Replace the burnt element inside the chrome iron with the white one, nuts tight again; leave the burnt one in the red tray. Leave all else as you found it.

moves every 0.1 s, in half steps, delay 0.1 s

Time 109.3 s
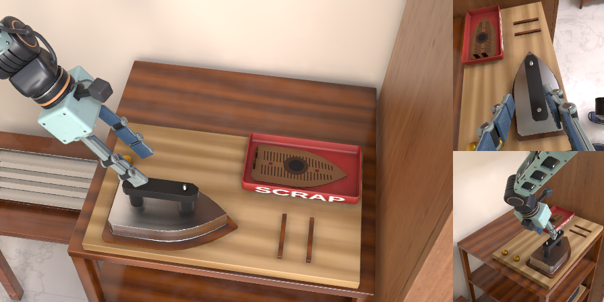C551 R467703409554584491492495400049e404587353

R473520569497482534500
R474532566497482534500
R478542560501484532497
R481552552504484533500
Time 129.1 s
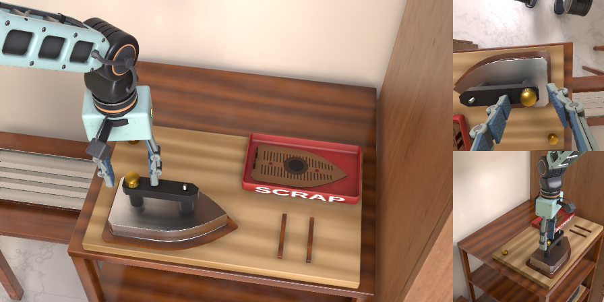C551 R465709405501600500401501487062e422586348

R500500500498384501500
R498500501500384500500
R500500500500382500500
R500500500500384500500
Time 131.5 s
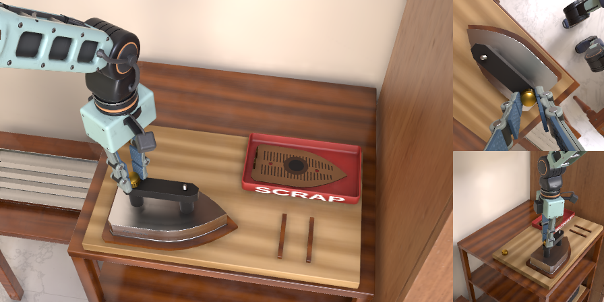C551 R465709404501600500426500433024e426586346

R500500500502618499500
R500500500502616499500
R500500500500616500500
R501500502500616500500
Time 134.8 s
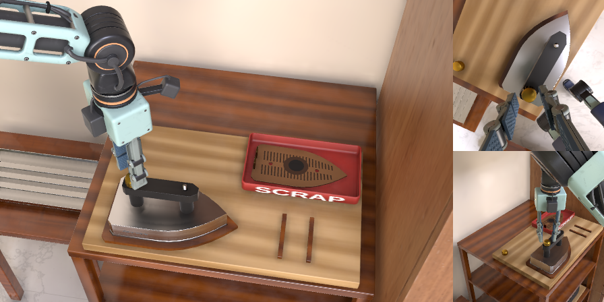C551 R465704405501600501557500418036e390602370

R496496541498410501500
R494508551500396500503
R494514551500394500500
R493516549500396500504
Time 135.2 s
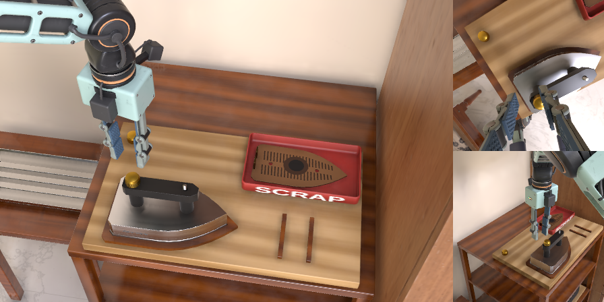C551 R464702413500600500595500469036e395600369

R492518552502394499500
R493518549502394499500e525510511
R493520549500394500500
R493522549500394500500
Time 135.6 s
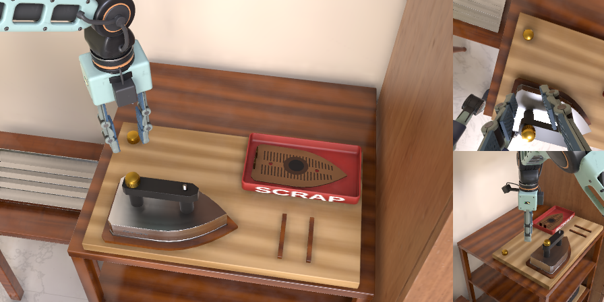C551 R462706424501600500588500547040e402601371

R495522548503394501503
R494524546503394501500
R492526547500394500500
R492526547500394500500
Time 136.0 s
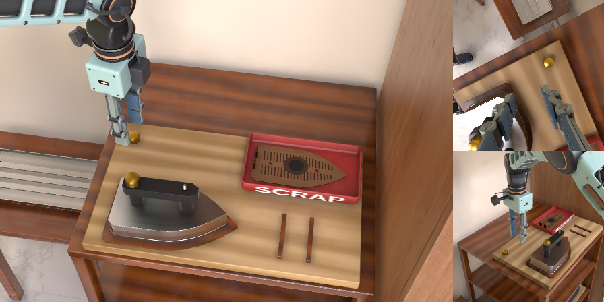C551 R461711435500600500526500596043e409605374

R493526544500394500500
R495530544503394501500e528526518
R495534539503396501503
R495532528502412499500
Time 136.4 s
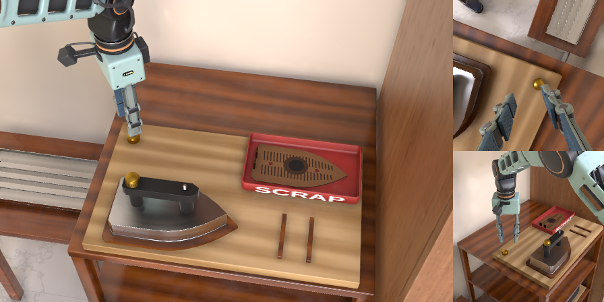C551 R460717445501600500448501585043e416611378

R496526517500434500500
R499516507500462500500
R501506502502484499500
R500500500
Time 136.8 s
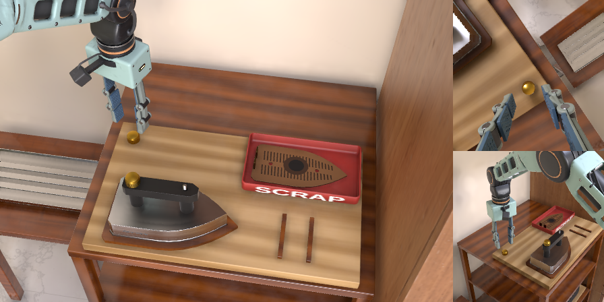C551 R459723449501600500413501549046e420615381

hold
hold
R500518500498500501496
R499536498498500501494
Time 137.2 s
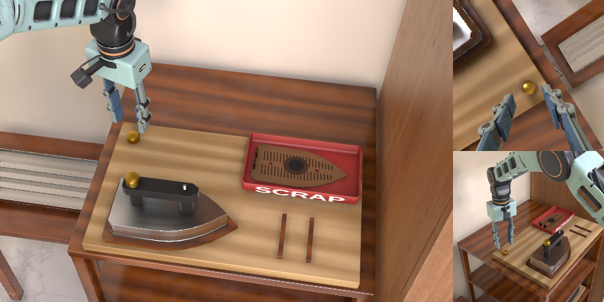C551 R459723449501600501412501548046e420614380

R501546497
R501542497
R500532500
R500522500
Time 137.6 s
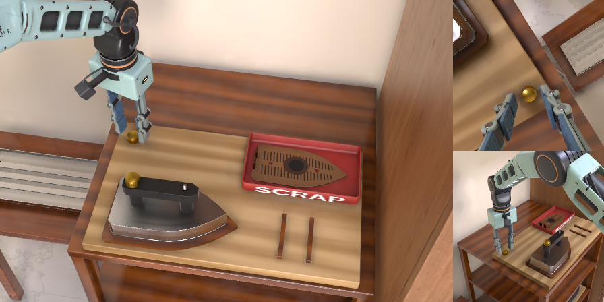C551 R459731449501600500412501548040e421618383

R500508500
R500502500
hold
R498500501501500502473
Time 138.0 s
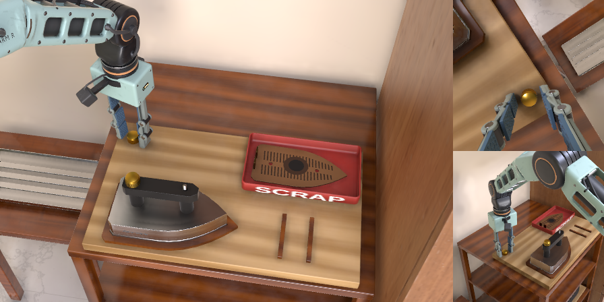C551 R459734449501600500412501548040e421620384

hold
R500500500500500500500
hold
hold
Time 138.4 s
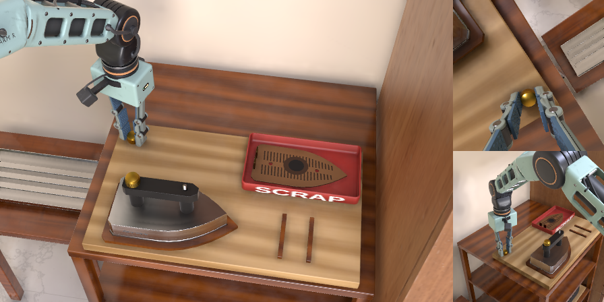C551 R459734449500600500412500548024e422620384

hold
hold
hold
R500476500500494500500
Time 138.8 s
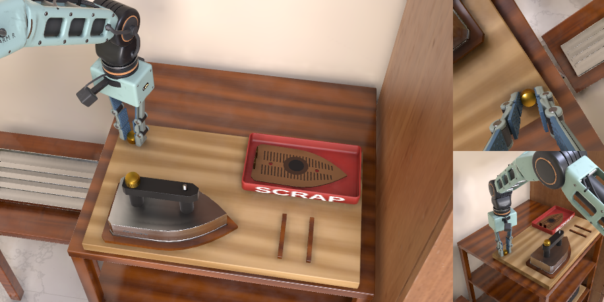C551 R459734449500600500412500548024e421620384

R503452497500484500500
R511434484500452500500
R519434468500420500500
R528434455500402500500
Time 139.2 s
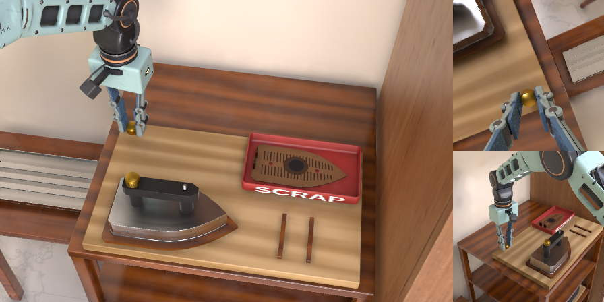C551 R461722446501600501401501513024e424611377

R531440447498398501500
R535444441498398501500e526452445
R538448437500396500500
R537452436500396500500
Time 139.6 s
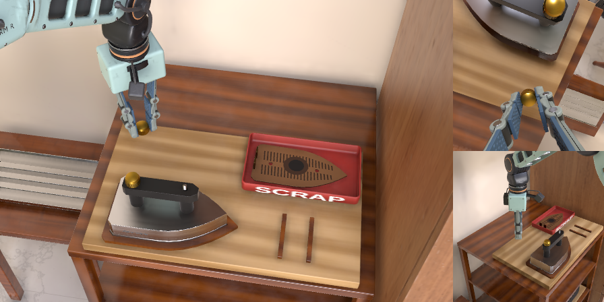C551 R467711434500600501415501448024e429602368

R539454435497394499500
R540454432497394499500
R538456433498396501500
R540458432498396501500
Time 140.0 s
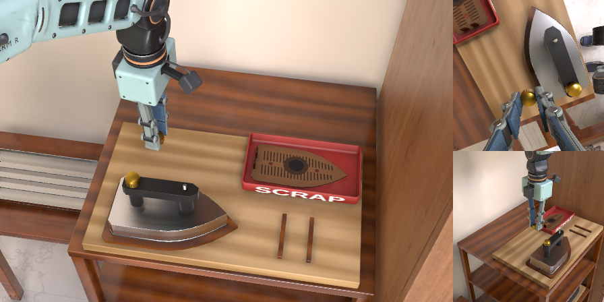C551 R476701420501600501478501403024e434593354

R540462432498398501500
R537470436498404501500
R536478443500414500500
R525494458500436500500
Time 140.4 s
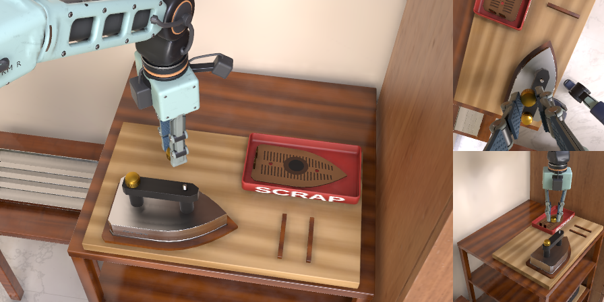C551 R484693405500600500550500413024e438588341

R516506476500458500500
R507510490499478498500
R501504497
hold
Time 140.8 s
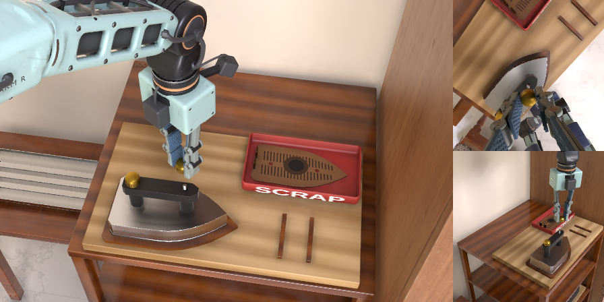C551 R487694401501600500571500430024e440587336

hold
R500520500499498503500
R500542500
R501550502500498500500
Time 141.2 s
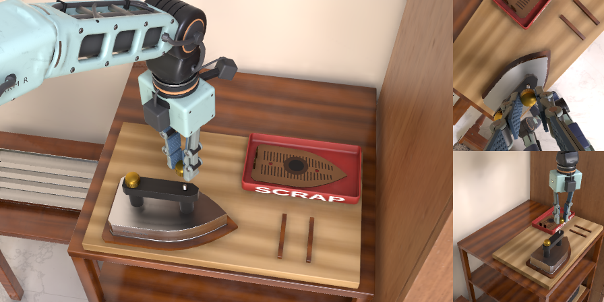C551 R487697401500600500572500431024e440587337

R500542500e518512507
R500532500500498500500e520510500
R500524500500498500500e517508499
R500518500e514506498
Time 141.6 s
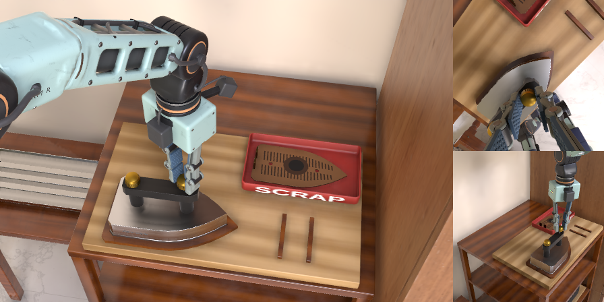C551 R487706401500600500573500432024e445590339

R500516500e512506497
R500510500
hold
hold
R500502500500550500500
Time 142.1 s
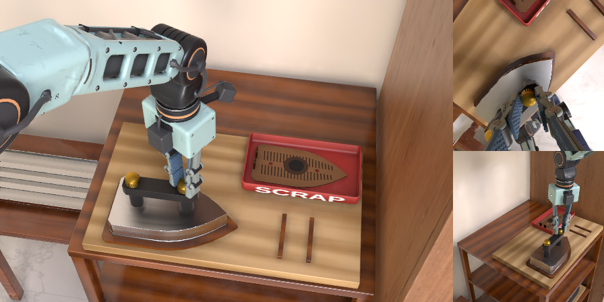C551 R487708401500600500573499432024e447592339

R500502500500600500500
R500502500500616500500
R500502500500618500500
R500502500500616500500
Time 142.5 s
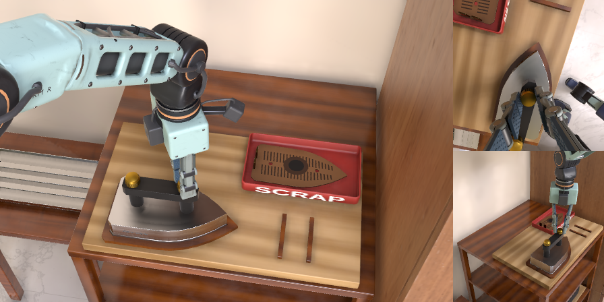C551 R487708401500600500523500403024e444591341

R500504500500618500500
R500504500500620500500
R500504500500618500500
R500504500500620500500
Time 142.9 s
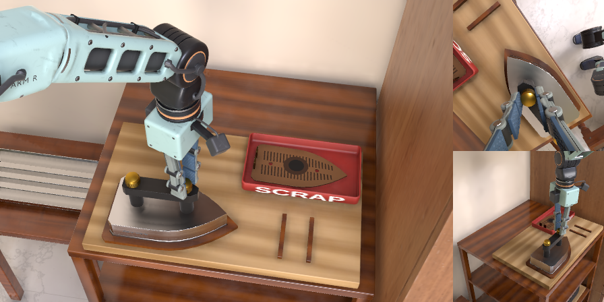C551 R487708401500600500440500420024e440591345

R500504500500618500500
R500504500500618500500
R500504500500620500500
R500504500500618500500
